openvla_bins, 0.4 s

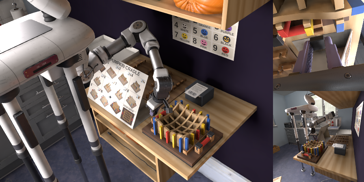R 89 104 1352, -13 59 80, -73 49 -48, 23. Base. Camera 1034, -11 -78 -62

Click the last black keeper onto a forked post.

131 145 141 127 128 128 0 128 128 128
